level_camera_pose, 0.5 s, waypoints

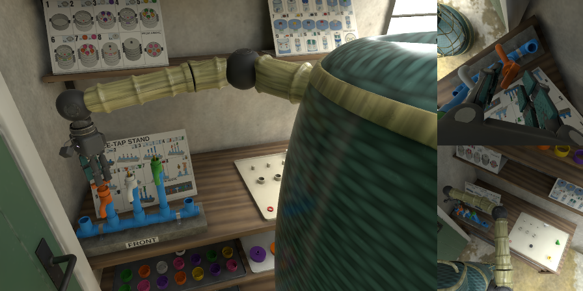R -396 439 625, 0 100 0, -82 0 58, 40. Base. Camera 722, -2 48 88, 100 4 0
R401610406500600500418500558040 B500500500

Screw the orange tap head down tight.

R401610406500600500407500463040
